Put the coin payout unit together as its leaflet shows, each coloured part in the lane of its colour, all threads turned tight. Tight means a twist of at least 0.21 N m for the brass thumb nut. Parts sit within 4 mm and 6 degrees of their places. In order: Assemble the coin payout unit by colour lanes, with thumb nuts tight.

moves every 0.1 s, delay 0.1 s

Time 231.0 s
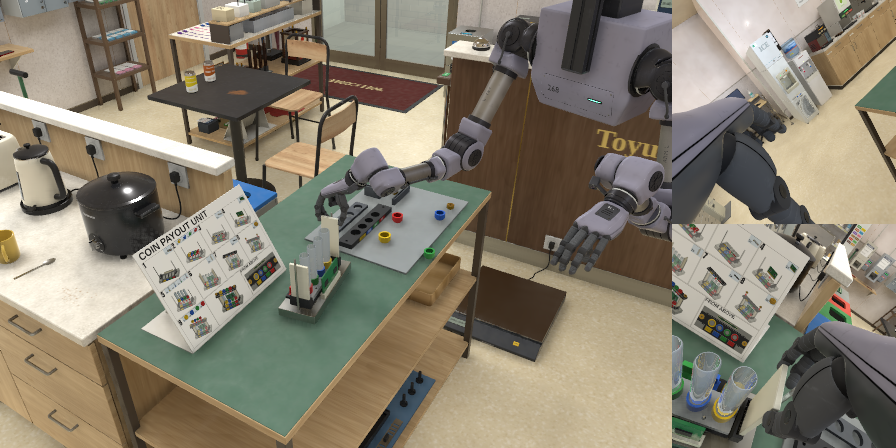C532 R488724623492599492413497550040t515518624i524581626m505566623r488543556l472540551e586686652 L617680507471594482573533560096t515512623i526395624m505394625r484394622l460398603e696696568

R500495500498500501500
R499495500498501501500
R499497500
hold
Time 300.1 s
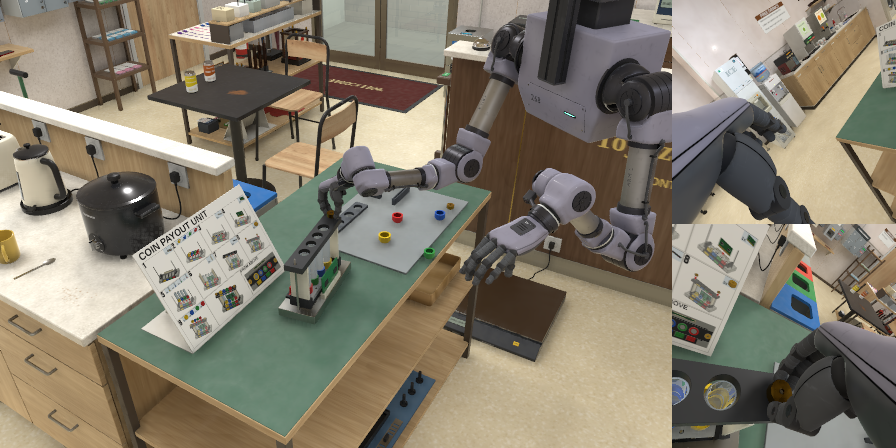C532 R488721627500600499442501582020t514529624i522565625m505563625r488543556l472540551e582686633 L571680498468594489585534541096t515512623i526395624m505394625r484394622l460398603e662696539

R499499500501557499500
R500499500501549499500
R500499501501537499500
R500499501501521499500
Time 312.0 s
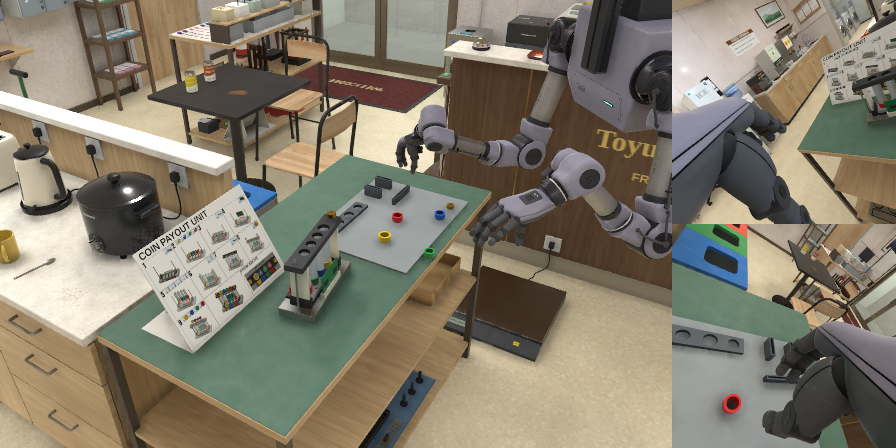C532 R552714686500600500455500589041t515519624i523575626m505575625r489540566l473537559e639695667 L582680529466594496591533523096t515512623i526395624m505394625r484394622l460398603e680696551

R543518525
R542517525
R542518525
R543519525
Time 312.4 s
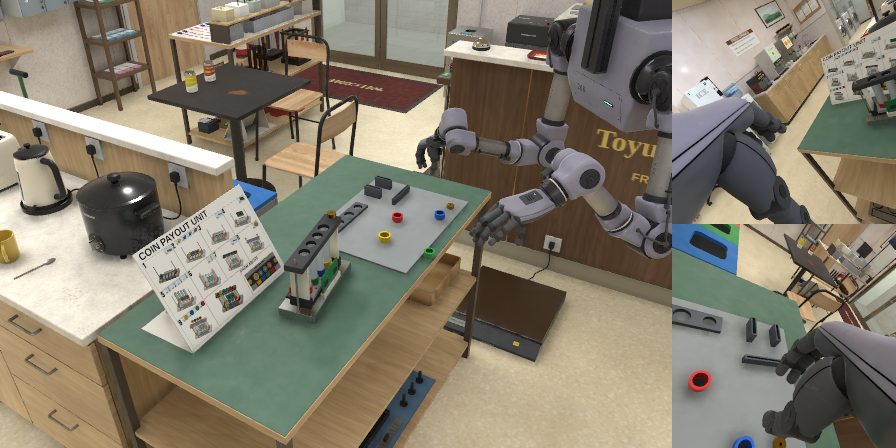C532 R570721697500600500455500589041t515519624i523575626m505575625r489540566l473537559e659698679 L583680529467594496591533523096t515512623i526395624m505394625r484394622l460398603e680696550

R542523524
R537528522
R529536517500501501500
R522542512
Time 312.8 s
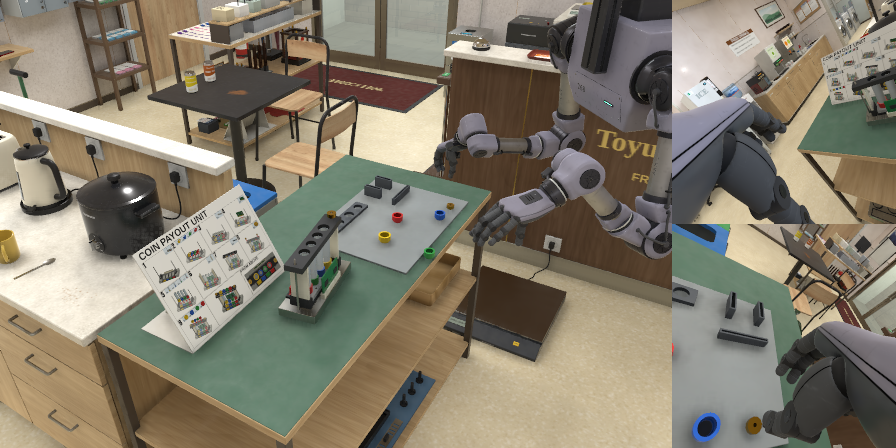C532 R585729705501600500455500589041t515519624i523575626m505575625r489540566l473537559e678695692 L583680529467594497591533523096t515512623i526395624m505394625r484394622l460398603e680696550

R513540507
R506533503
R501523501
R501515500
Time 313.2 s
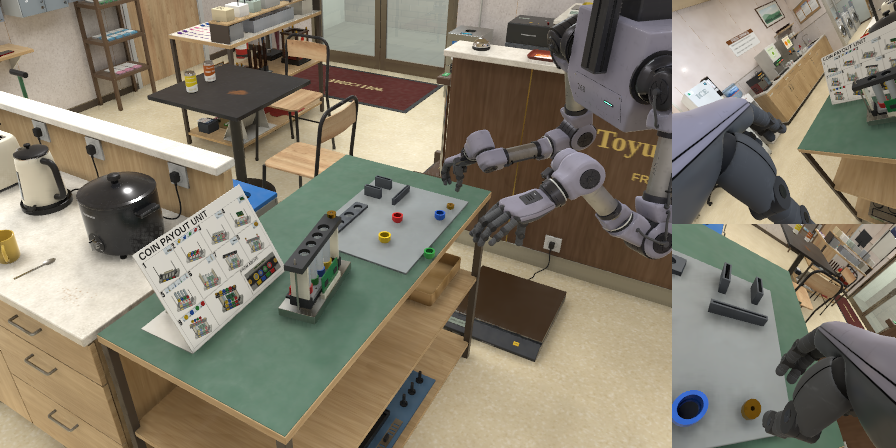C532 R592746710500600500456500590041t515519624i523575626m505575625r489540566l473537559e685692695 L583680529467594496591533523096t515512623i526395624m505394625r484394622l460398603e680696551

R500507500
hold
hold
hold
hold
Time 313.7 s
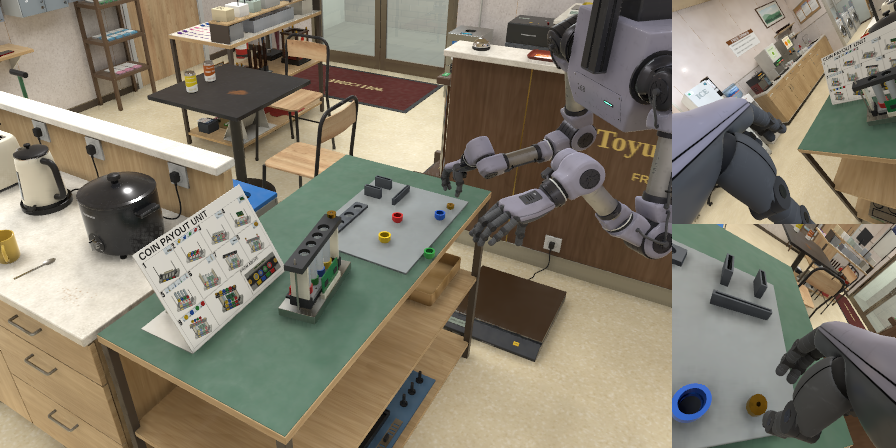C532 R593750710500600500456500590041t515519624i523575626m505575625r489540566l473537559e685692694 L583680529466594496591533523096t515512623i526395624m505394625r484394622l460398603e680696551

hold
R499500499
hold
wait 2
R500508500
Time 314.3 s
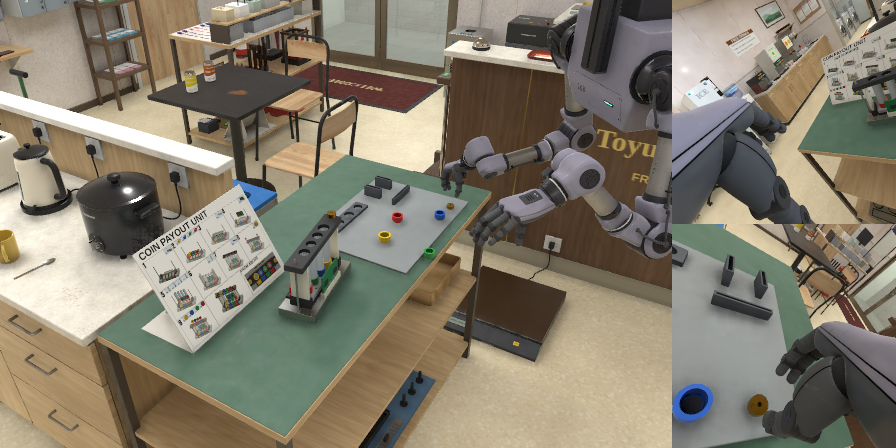C532 R592750710500600500456500590041t515519624i523575626m505575625r489540566l473537559e685693694 L583680529466594496591533523096t515512623i526395624m505394625r484394622l460398603e680696551

R500517501500500499500
R500523501
R500525501
R501524500
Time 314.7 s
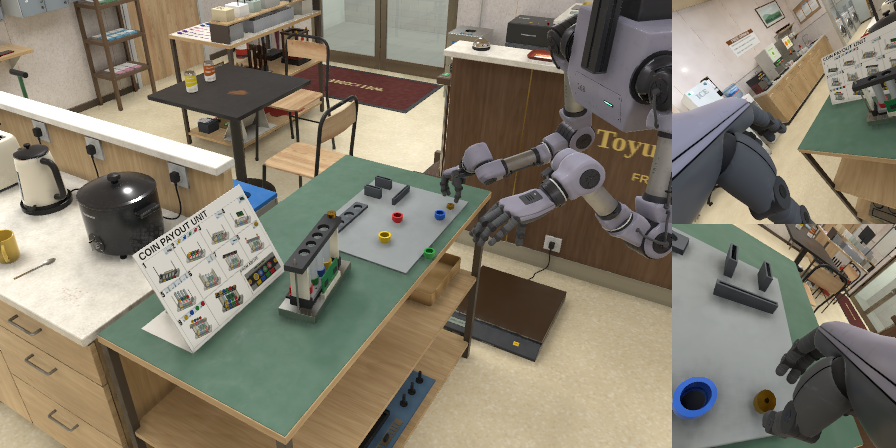C532 R592758710501600500456500590041t515519624i523575626m505575625r489540566l473537559e684693693 L583680529466594496591533523096t515512623i526395624m505394625r484394622l460398603e680696551

R501519500
R500513500
R500508500
hold
